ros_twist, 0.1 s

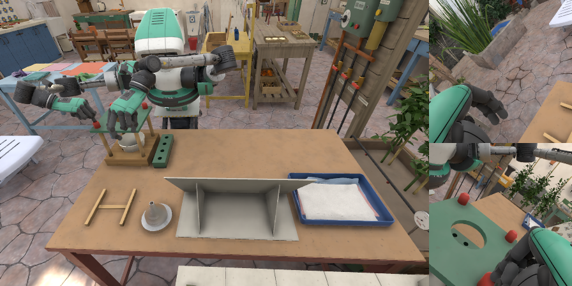R 458 -252 255, -14 28 -95, -15 94 30, 0, tips 21 44 80, 17 48 125, 6 44 75, -10 40 66, -22 38 59. L 650 -20 327, 18 -12 -98, -84 49 -22, 43, tips 15 -18 124, 24 -76 126, 6 -76 126, -10 -40 66, -22 -40 59. Base. Camera 1163 283 696, -77 -3 -63, -2 100 -3

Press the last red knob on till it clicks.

right_twist: {linear: {x: 0.008, y: -0.001, z: -0.012}, angular: {x: 0.00, y: 0.00, z: 0.00}}
right_gripper: {position: 0.000}
right_thumb: {thumb_x: 0.000, thumb_y: 0.000, thumb_z: 0.000}
right_index: {index_x: 0.000, index_y: 0.000, index_z: 0.000}
right_middle: {middle_x: 0.000, middle_y: 0.000, middle_z: 0.000}
right_ring: {ring_x: 0.000, ring_y: 0.000, ring_z: 0.000}
right_little: {little_x: 0.000, little_y: 0.000, little_z: 0.000}
left_twist: {linear: {x: 0.000, y: 0.000, z: 0.000}, angular: {x: 0.00, y: 0.00, z: 0.00}}
left_gripper: {position: 0.042}
left_thumb: {thumb_x: 0.000, thumb_y: 0.000, thumb_z: 0.000}
left_index: {index_x: 0.000, index_y: 0.000, index_z: 0.000}
left_middle: {middle_x: 0.000, middle_y: 0.000, middle_z: 0.000}
left_ring: {ring_x: 0.000, ring_y: 0.000, ring_z: 0.000}
left_little: {little_x: 0.000, little_y: 0.000, little_z: 0.000}
cmd_vel: {linear: {x: 0.000, y: 0.000}, angular: {z: 0.00}}
